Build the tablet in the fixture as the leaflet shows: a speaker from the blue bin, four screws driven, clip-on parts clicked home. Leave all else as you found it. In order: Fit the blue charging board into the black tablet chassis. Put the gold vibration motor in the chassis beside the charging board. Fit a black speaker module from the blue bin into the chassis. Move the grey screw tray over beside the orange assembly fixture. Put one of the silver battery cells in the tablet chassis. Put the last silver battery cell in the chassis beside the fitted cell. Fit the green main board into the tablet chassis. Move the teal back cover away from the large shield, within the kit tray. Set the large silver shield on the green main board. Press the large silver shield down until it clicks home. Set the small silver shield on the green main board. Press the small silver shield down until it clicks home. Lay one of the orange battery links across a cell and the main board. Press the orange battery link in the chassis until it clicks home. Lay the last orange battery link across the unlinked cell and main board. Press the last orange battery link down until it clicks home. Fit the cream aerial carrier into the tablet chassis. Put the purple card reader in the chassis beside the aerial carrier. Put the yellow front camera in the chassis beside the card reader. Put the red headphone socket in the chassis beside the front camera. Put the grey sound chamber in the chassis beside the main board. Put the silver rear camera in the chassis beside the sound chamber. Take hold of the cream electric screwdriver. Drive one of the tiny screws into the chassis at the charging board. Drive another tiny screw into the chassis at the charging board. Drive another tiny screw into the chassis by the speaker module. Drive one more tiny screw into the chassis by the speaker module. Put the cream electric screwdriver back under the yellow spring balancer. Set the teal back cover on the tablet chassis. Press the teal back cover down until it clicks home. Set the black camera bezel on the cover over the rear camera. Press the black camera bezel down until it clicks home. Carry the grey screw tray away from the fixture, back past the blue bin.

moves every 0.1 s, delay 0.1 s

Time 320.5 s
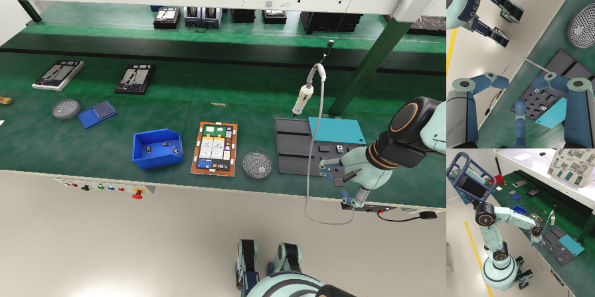C558 R583620297498600501507499600042t500471632i525514632m475514632e549505234 E505558

R543523539
R534526547
R530527551
R527527552
R527527552
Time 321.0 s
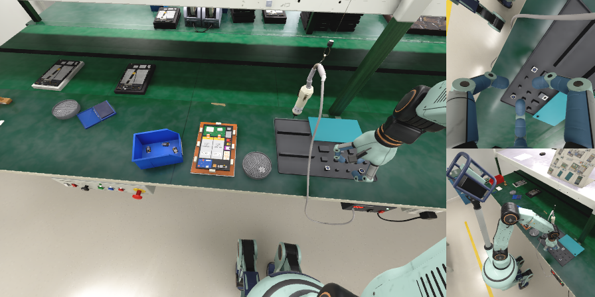C558 R603632318499600499507501600042t500471632i525514632m475514632e564512261 E505558

R527527553
R526527551
R521526541
R514525529
R507520515
